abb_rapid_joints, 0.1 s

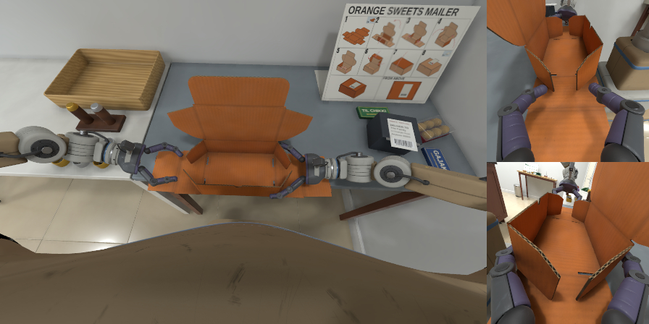R joints 41 50 -85 99 -12 29 117, 311 -77 843, 5 97 -24, 99 -1 17, 126, tips 0 -82 140, 0 88 137. L joints 65 69 -107 101 -16 40 127, 304 218 851, 1 -91 -42, -100 -1 0, 65, tips 0 41 142, 0 -41 143. Torso joints 489. Base. Head 3 63. Camera 84 3 1338, 45 2 -89, 4 -100 0
T_ROB_R: MoveAbsJ [41.4,50.5,-84.5,99.1,-12.3,28.7,117.1], vmax, fine, tool0;
T_ROB_R: g_MoveTo 126.1;
T_ROB_R: Set_thumb [0.0,-82.1,139.9];
T_ROB_R: Set_index [0.0,87.7,137.2];
T_ROB_L: MoveAbsJ [65.3,68.5,-106.9,100.7,-16.0,40.2,126.8], vmax, fine, tool0;
T_ROB_L: g_MoveTo 65.5;
T_ROB_L: Set_thumb [0.0,41.1,142.0];
T_ROB_L: Set_index [0.0,-41.0,142.8];
Set_torso [488.9];
Set_base [0.0,0.0,0.0];
Set_head [2.5,63.2];

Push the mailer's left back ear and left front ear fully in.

T_ROB_R: MoveAbsJ [41.3,50.4,-84.5,99.0,-12.2,28.7,117.1], vmax, fine, tool0;
T_ROB_R: Set_thumb [0.0,-73.3,143.6];
T_ROB_R: Set_index [0.0,75.6,143.5];
T_ROB_L: MoveAbsJ [65.4,68.5,-106.9,100.9,-16.0,39.9,126.8], vmax, fine, tool0;
T_ROB_L: g_MoveTo 66.2;
T_ROB_L: Set_index [0.0,-41.4,142.2];
Set_base [0.1,0.0,0.0];
